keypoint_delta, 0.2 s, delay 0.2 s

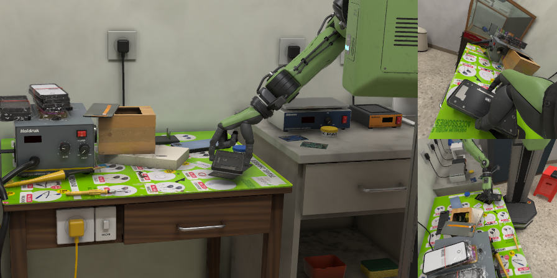R 67 479 1659, -11 98 -18, -99 -10 10, 49, tips 15 3 124, 15 89 125, 6 44 63, -11 42 56. Camera 527, 1 25 97, 100 -3 0

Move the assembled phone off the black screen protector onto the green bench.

R504498493461500500498498523t501520499i501481499m500500500r500500500
